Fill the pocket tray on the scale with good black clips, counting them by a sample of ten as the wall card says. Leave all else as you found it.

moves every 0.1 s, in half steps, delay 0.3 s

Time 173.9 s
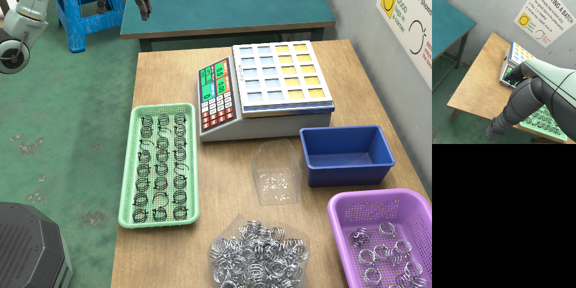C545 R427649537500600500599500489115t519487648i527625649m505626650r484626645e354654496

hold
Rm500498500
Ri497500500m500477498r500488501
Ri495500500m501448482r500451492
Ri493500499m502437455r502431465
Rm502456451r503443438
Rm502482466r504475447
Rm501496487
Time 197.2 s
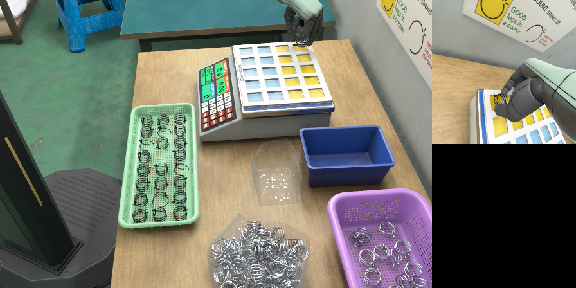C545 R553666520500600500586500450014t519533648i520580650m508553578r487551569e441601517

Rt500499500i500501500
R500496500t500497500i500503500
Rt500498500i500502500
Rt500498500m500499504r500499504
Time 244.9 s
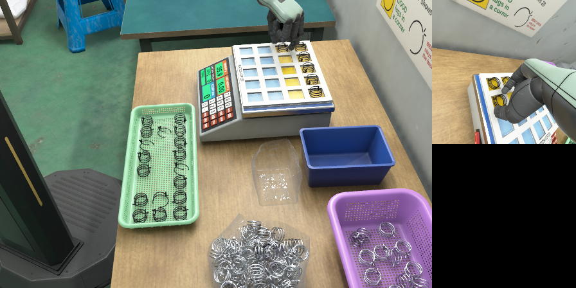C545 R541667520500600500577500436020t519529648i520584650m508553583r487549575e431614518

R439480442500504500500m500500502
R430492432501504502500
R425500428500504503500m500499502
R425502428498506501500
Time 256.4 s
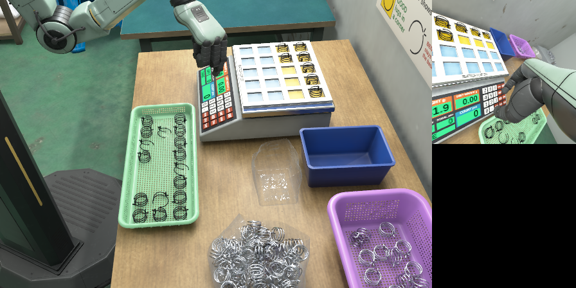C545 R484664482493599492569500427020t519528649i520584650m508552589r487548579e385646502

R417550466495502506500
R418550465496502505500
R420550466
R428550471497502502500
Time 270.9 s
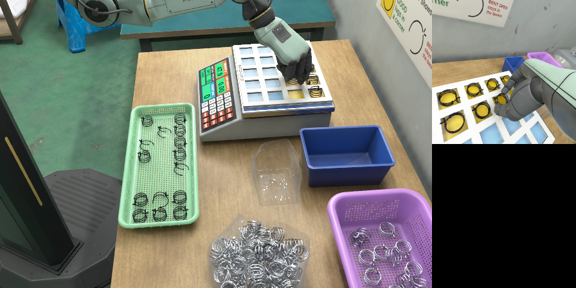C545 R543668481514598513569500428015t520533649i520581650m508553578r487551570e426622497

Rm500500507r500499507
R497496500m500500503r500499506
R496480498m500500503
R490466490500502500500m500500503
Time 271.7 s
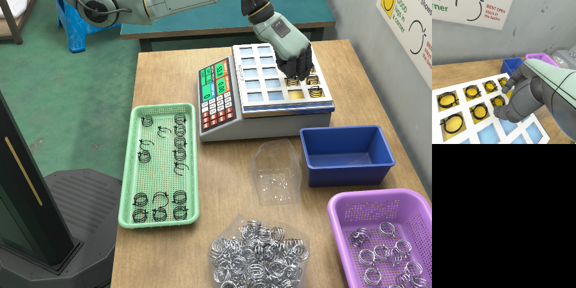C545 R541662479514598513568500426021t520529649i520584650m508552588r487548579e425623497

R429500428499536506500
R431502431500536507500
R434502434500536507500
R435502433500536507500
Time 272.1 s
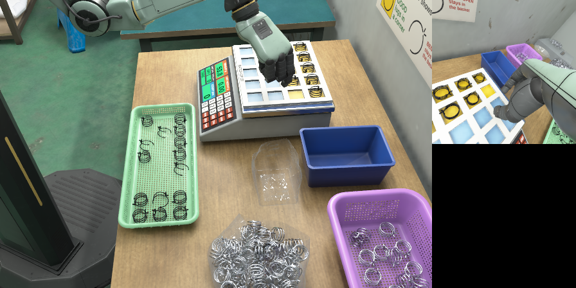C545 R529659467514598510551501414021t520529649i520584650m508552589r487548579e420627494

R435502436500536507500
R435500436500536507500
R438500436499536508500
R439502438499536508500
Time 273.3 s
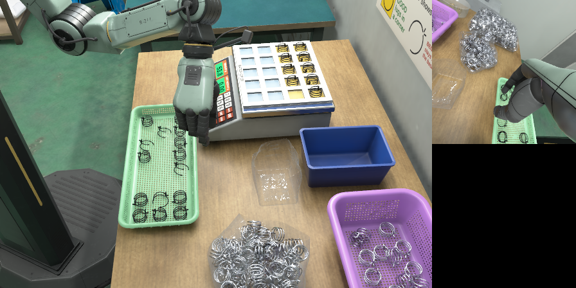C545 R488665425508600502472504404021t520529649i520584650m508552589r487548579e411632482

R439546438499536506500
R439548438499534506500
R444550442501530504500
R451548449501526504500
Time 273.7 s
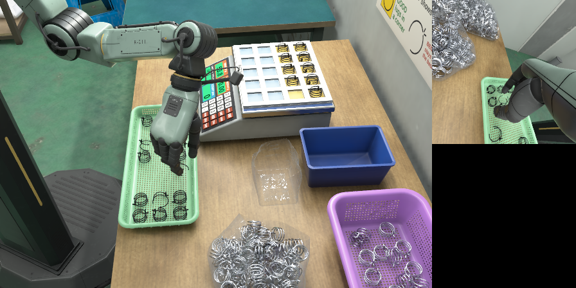C545 R475676412504600501447503415021t520529649i520584650m508552589r487548579e409631476

R467542467500516503500
R482536486498506501500
R495520496
R500506500
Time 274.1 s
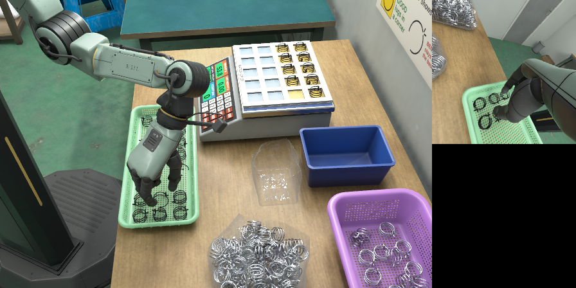C545 R463687399500600501428501430021t520529649i520584650m508552589r487548579e408629468

hold
hold
hold
hold
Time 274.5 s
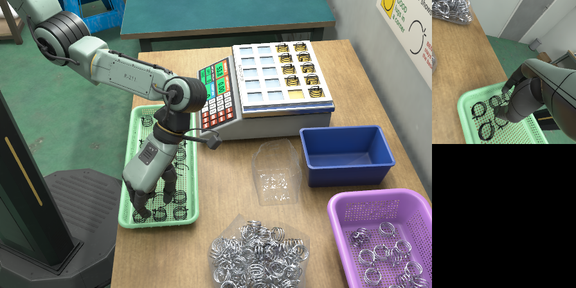C545 R461692397500600500426500432021t520529649i520584650m508552589r487548579e408628467

R499514498
R499530498
R499528498
R500518500t500503500i500499500
R498510501t500506500i500495500
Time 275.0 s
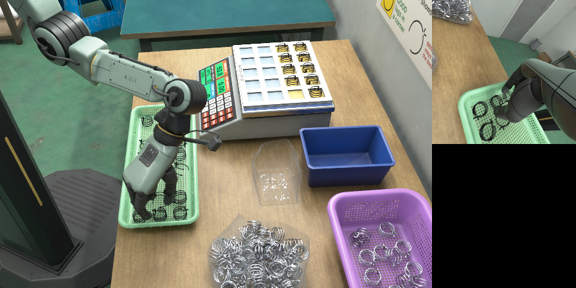C545 R461695397500600500426500432021t520529649i520584650m508552589r487548579e409628467

R498506501t500506500
R500502500t500506500i500495500
Rt500501499i500499499
Rt500505499i500495499m500500499r500500499
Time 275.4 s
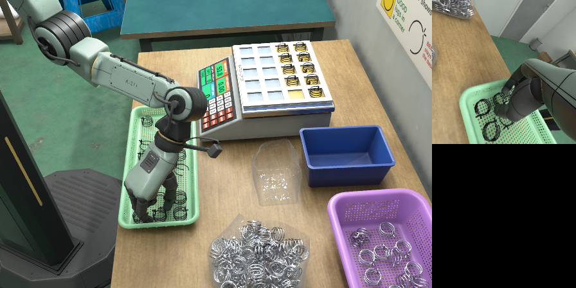C545 R460698397500600500427500432015t520533649i520581650m508552589r487548579e409628467

Rt501506498i501493498m500500496r500500496
R500496500i501494499
R500480500t501507498i501494499m500500496r500500496
R502460503500498500500t500505499i500495499m500500496r500500497
R514442512500488500500t500503499i500496499m500500496r500501497
R528434522500474500500
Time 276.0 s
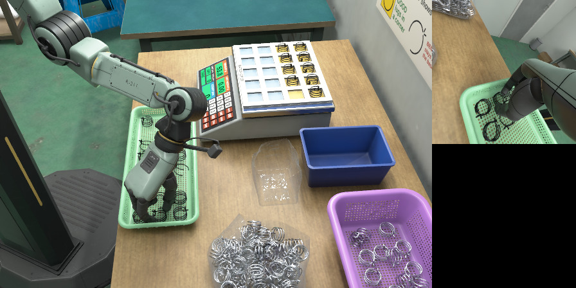C545 R461697397500600500427500432013t520534649i521580650m508552586r487548576e409628467

R543440536500468500500
R554450548500466500500t500505499
R560458550500464500500t500506499i501496499
R556462548500464500500i501495499m500500499r500501499
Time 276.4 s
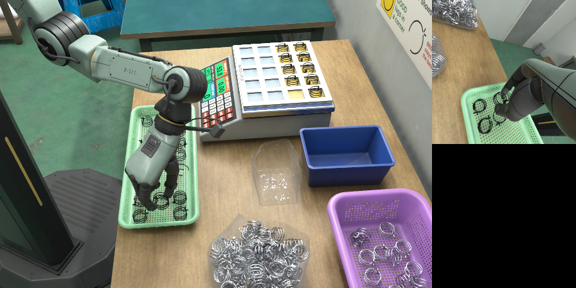C545 R464686399500600500434500425013t520534648i520580650m508553581r487549572e407630470

R554462545500464500500t501506499i501494499m500501498
R551462544500464500500r499501499
R551462544502464499500t500503499i500496499
R551464544502464499500m500500501r500499501
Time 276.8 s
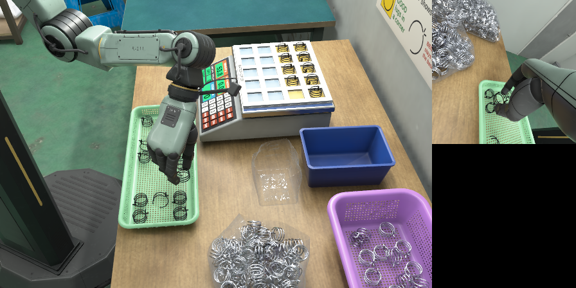C545 R476676410500600500456500410013t519534648i521580650m508553581r487550572e409631476

R551464540500464500500m500499502
R549464541500466500500i500497500
R550468543502466499500
R553472543502464499500
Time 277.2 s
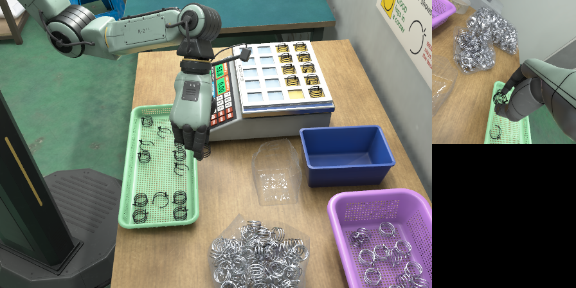C545 R489667421500600500486500401014t519534648i520580650m508553580r486550572e411631481

R554482545500464500500
R555492547500464497500
R556498548500464497500
R556500548500464500500
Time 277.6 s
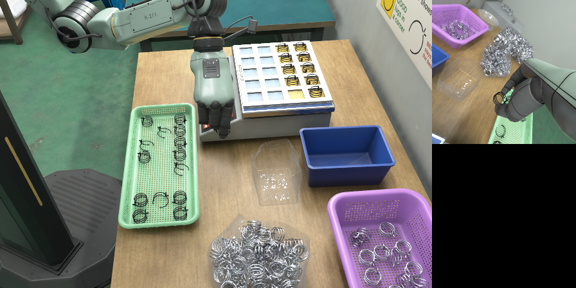C545 R499661429499600500510500400013t519534648i520580650m508552581r487550572e414630483

R558500550502466499500t501505500i501495499
R560500550500466497500i501494498
R560502550500464497500t501506499i501493498m500501499r500501499
R562500552502464499500t501507498m500501498r500501498
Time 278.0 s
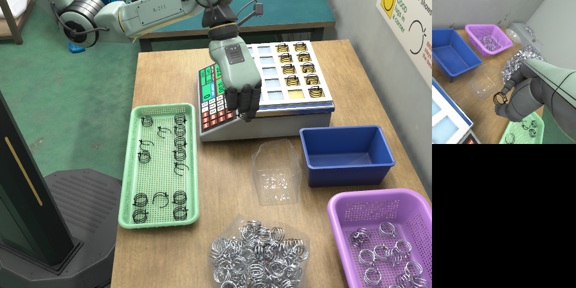C545 R511659440499600500537500407013t519534648i520580650m508552581r487550572e417628486

R564498555502464499500m500501498
R568502557502466499500m500500498
R567508556500468497500r500500499
R563512551500470497500
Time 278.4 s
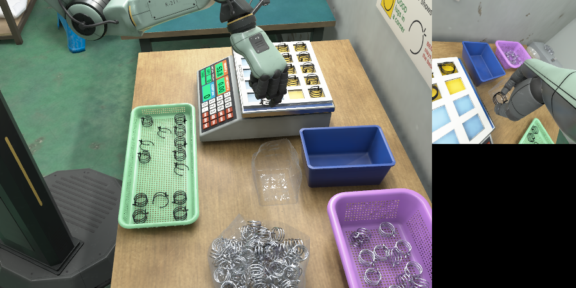C545 R525660451499600500561500421013t520534649i520579650m508553580r487550571e422624489

R547516542500482497500
R530518525500494497500
R514512512
hold
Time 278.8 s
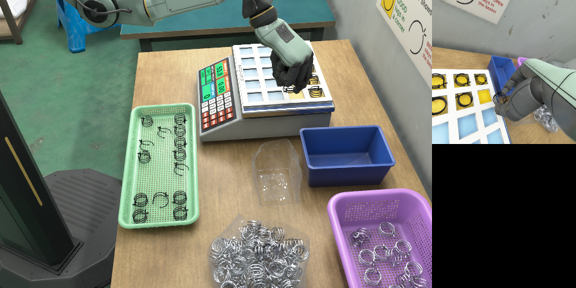C545 R540661464499600500579501438013t520534648i520579650m509553578r487551570e429617491

R500500500t501506499i501495499
Rt500504500i500496500m500500501r500500501
R499502498m500500502r500500502
R497510500t500504499m500500503
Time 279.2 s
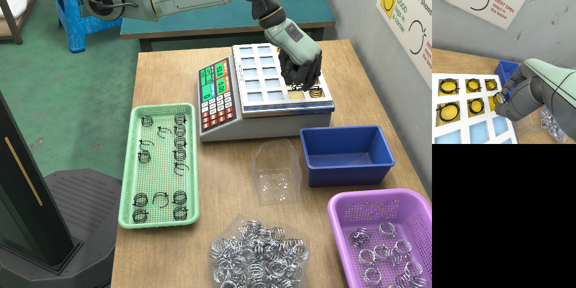C545 R544663468500600500581500441013t520534648i520579650m509553578r487551569e432615492

R496518498500502500500t500503499i500496499m500500502
R496520498t500501500i500499500m500500499r500500499
R499514498500502500500t500499500i500501500m500500498
R500508500
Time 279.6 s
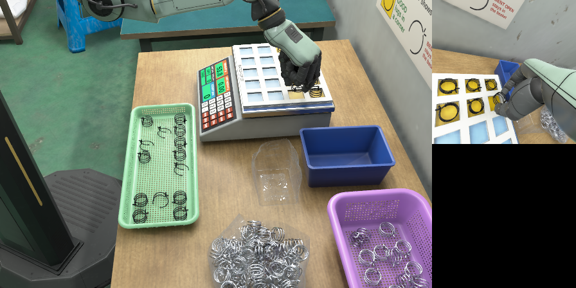C545 R544665467500600500580500441013t520534649i520580651m509553580r487550571e431615492

Rt500499500i500501500
R498498501t500499500i500501500
R498496501t500497500i499503500
Rt500495500i499503500m500500502r500499502
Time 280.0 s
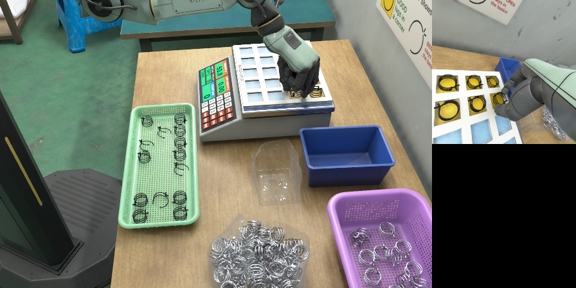C545 R543668467500600500580500439015t519533649i520581651m509553579r487550570e431615492

R500498500t500496500m500498504r500498505
Rt500498500m500497505r500499506
Ri500499499m500498505r500499506
R499496498m499500503r500500504
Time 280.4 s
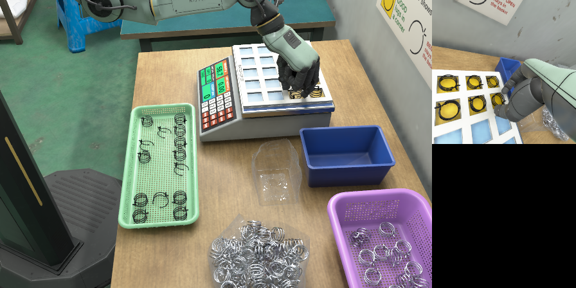C545 R543667467500600500580500439019t519530649i520584651m509553579r487550571e431616492

R493482500m499500503r500500503
R485468503500498500500m500501502
R463474507500492500500m500501502
R440490508500484500500m500501502
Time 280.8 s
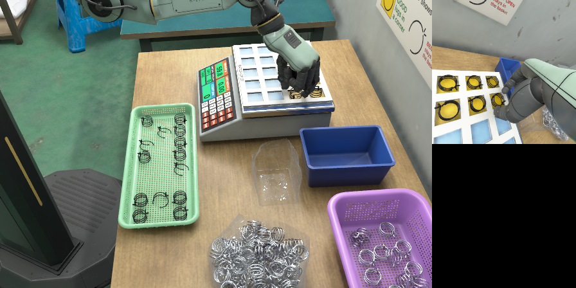C545 R543667467500600500580500439020t519528649i520584650m508550585r487548578e431616492

R424500507501480502500m500501502
R415502509501474502500
R407504510501470502500m500501501
R400506512501468502500
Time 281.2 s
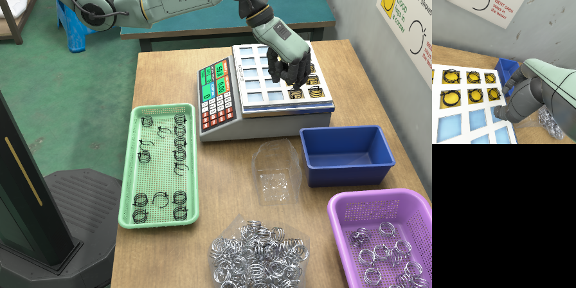C545 R535662468501600500583499445020t519528649i520584650m508551588r487549580e424623492

R396506513500466503500
R394508514500464503500
R398516516501464502500
R409534523501466502500
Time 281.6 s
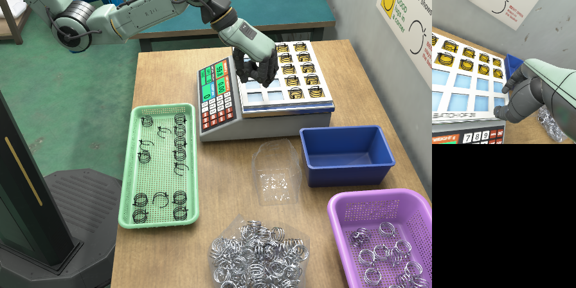C545 R512663471501600500594499467021t519528649i520584650m508552589r487549580e401639492

R418552529502468503500
R429560531502472503500
R444556528501478502500
R468550520501486502500
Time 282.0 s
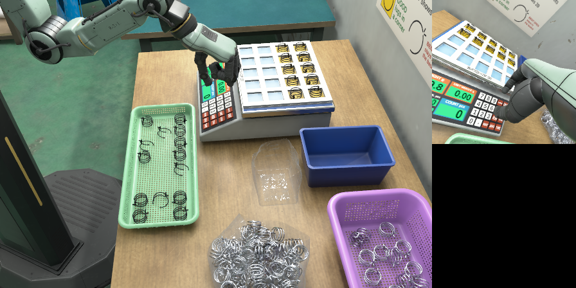C545 R491668475501600499600499492021t519528649i520584650m508552589r487549580e382647494

R490538510
R500520503
R500506500500500500500
hold
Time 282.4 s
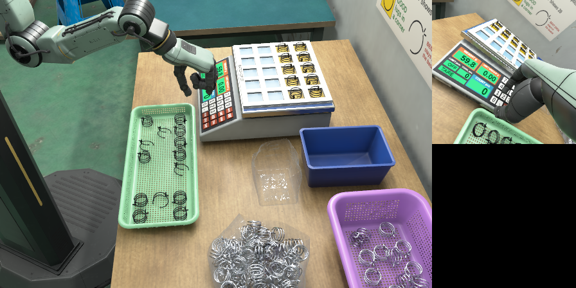C545 R481678480501600500600500506021t519528649i520584650m508552589r487549580e373649496

hold
R503510500
R508518501
R508516501
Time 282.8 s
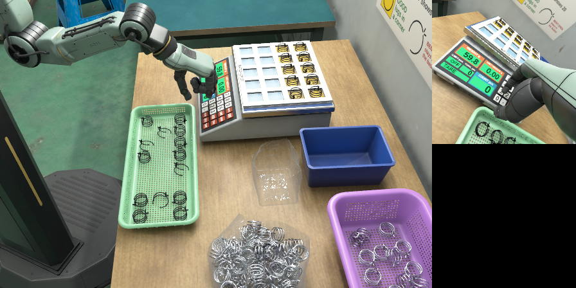C545 R481681480500600500600500507021t519528649i520584650m508552589r487549580e372649496

R506512501
R503506500
R500502500
R494492499
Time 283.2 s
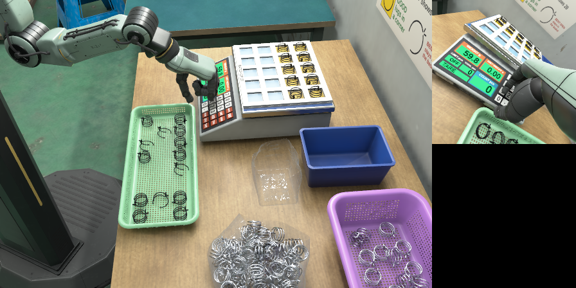C545 R482684480500600500600500507021t519528649i520584650m508552589r487549580e373649496

R487482499
R472492498
R462510498
R477518499
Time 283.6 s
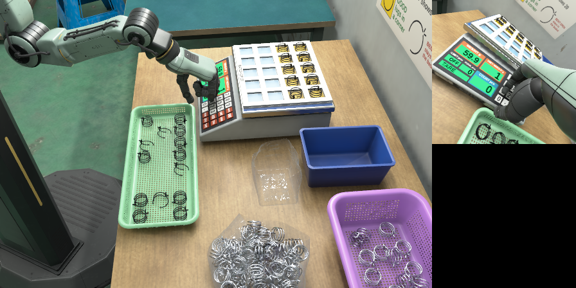C545 R482683480500600500600500507021t519528649i520584650m508552589r487549580e372649496

R497518500
R507516500
R507512500
R503506500
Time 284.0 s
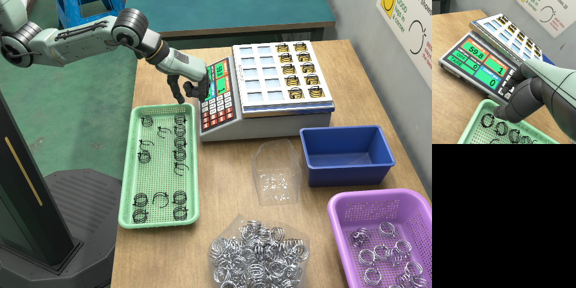C545 R476684480501600500600499507021t519528649i520584650m508552589r487549580e367650498

hold
R496490501
R493478497i500501501
R510468480
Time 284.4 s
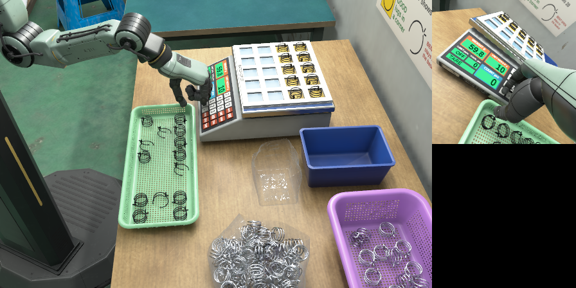C545 R478687480500600500600500507020t519528649i520583650m508552589r487549580e368650498

R531464461
R545466453
R550476452
R554484455
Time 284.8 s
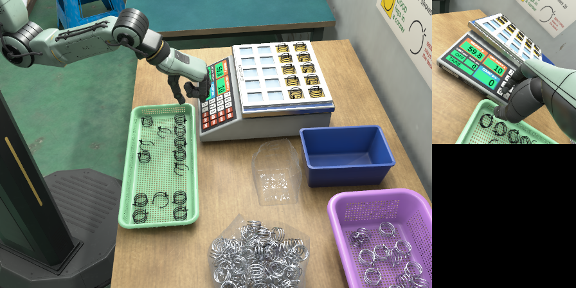C545 R478683478500600500600500507021t519528649i520584650m508552589r487549580e369650497

R551488458
R531494475
R510498493
hold
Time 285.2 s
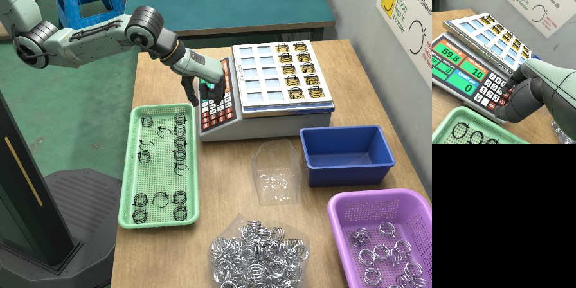C545 R489677468500600500600500507021t519528649i520584651m508552589r487549580e383646491

hold
R503508500
R507516500
R507516500
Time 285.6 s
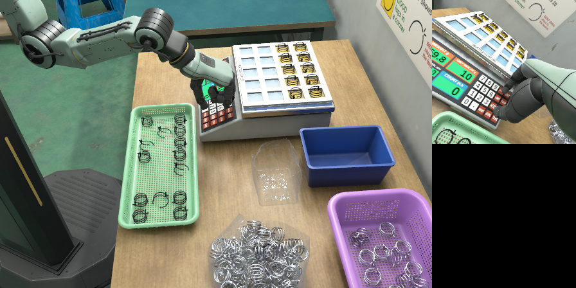C545 R493676465500600500600500507021t519528649i520584651m508552589r487549580e387645489

R506512501
R503506500
hold
R496492501i499501500
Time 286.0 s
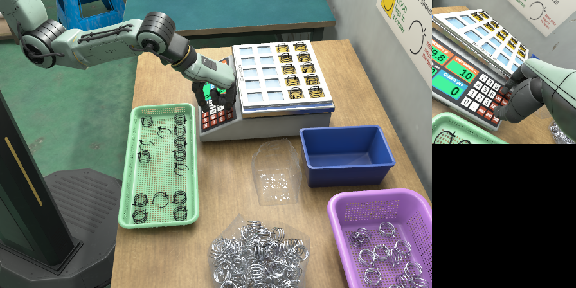C545 R494679465500600500600500507021t519528649i520584651m508552589r487549580e387645489

R488478501i499501499
R487464499
R489458498
R494472499
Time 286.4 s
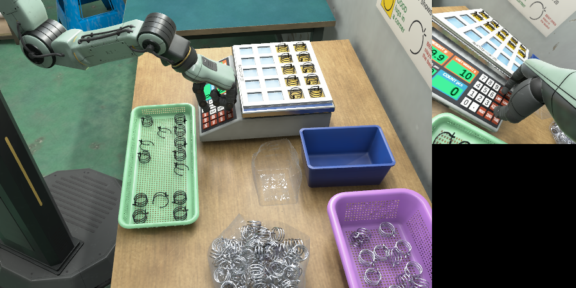C545 R494678465500600500600500507021t519528649i520583650m508552589r487549580e387645489

Ri500500501
hold
R500500500
R496498498
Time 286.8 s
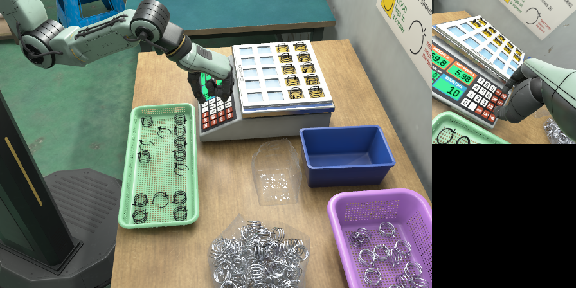C545 R492671465501600500600499506021t519528649i520584649m508552589r487549580e387644488

R488496486
R479494471500502500500
R465496454498510501500
R453498440497518502500
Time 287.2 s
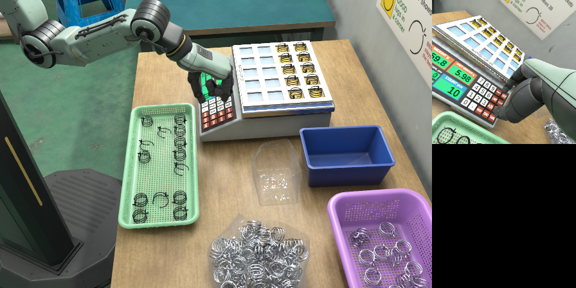C545 R492671465500600500600500507021t519528649i520584651m508552589r487549580e387644488

R446498431494526502500
R445502426492530503500
R445510429491532504500
R447516429491532504500
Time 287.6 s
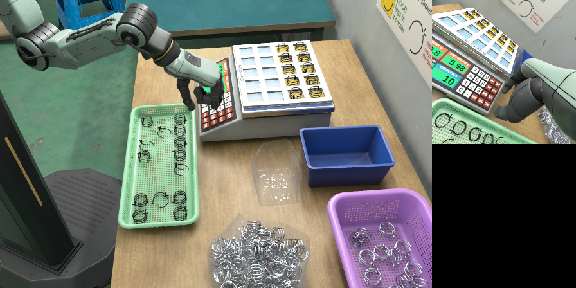C545 R484670455500600499600500499021t519528649i520584651m508552589r487549580e383646487

R450526433491532504500
R451530434491532504500
R451532434491534504500
R451534434491534504500
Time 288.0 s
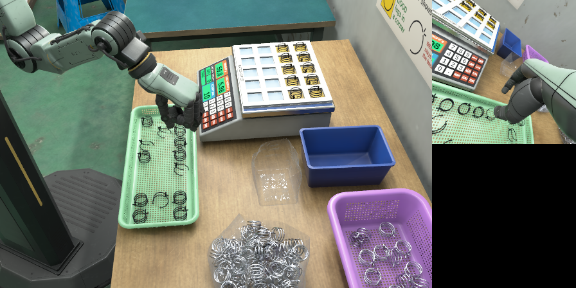C545 R472672439497600494597501476021t519528649i520584651m508552589r487549580e377647488

R448536434491532504500
R449536431491530504500
R454536435491528501500
R459538446494524502500
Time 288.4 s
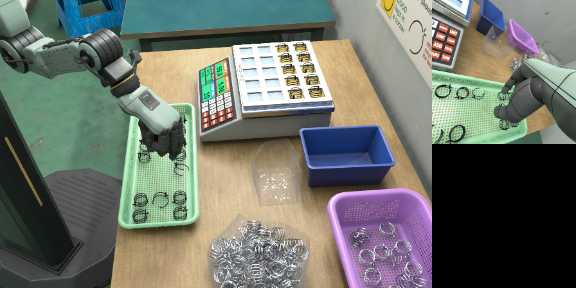C545 R461679424492599489588502452021t519528649i520584651m508552589r487549580e372648489

R473538465494514502500
R488534484
R495522496498500501500
R499506498
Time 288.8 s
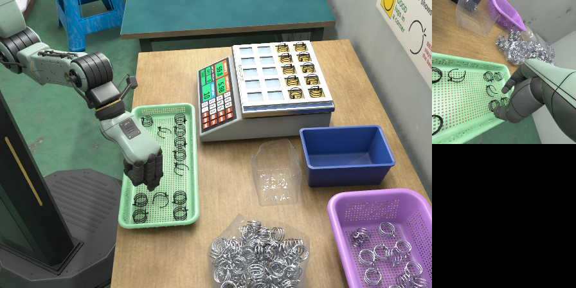C545 R450687410488598487576501435021t519528649i520584651m508552589r487549580e369649489

hold
hold
hold
hold
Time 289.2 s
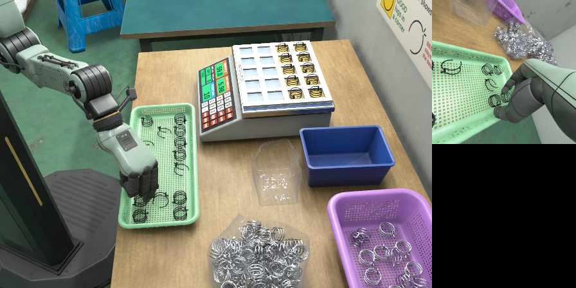C545 R449692407487598486575500433021t519528649i520584651m508552589r487549580e368649489

R502516499500502500500
R503530498500504500500
R503528498
R500520500t500503500i500496500
R498512501t500506500i500493500
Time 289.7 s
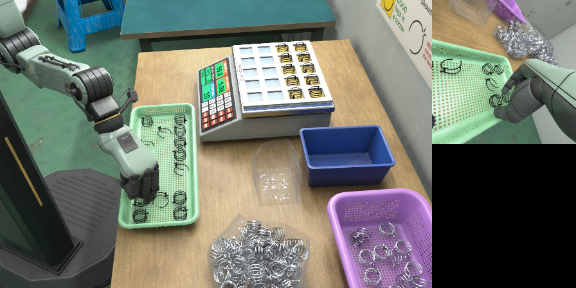C545 R449694407487598486574500433021t519528649i520584651m508552589r487549580e368649489

Rt500506500i501493500
R500502500t500506500i501492500
Rt500503499i501495499
Rt501506498i501492497m500500498r500500498
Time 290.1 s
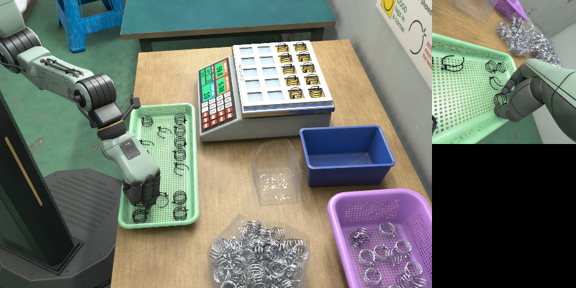C545 R449698407487598486573500432015t519532649i520580651m508552589r487549580e368649489

Rt501507498i501492497m500500496r500500496
R500498500t501509498i501491498
R500482500m500500496r500500497
R502462503m500500496r500500497
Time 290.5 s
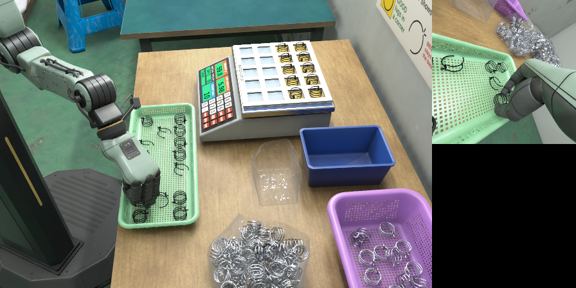C545 R449698407487598486573500432014t519532649i520578650m508552588r487549578e368649489

R510442515
R521430529500496500500i501492498m500500496r500501497
R536436551
R548446567503494500500m500501497r500501497
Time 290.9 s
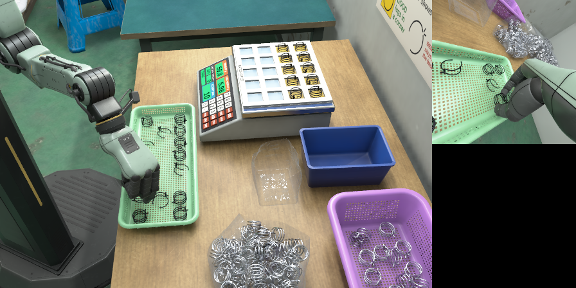C545 R450692408487598486573500432013t519533649i520577650m508552583r487549574e368649489

R552450573503494500500
R552450573500494500500
R553450575500494500500
R553450575503494500500
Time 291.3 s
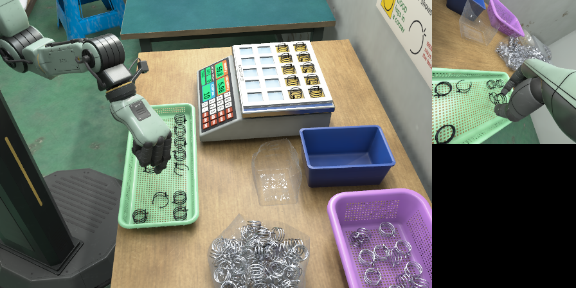C545 R459677422488598485576500435014t519533649i520577650m508553579r487550570e372649490

R552450573503494500500
R554452572500492500500
R555460577501492502500
R557470580503494500500
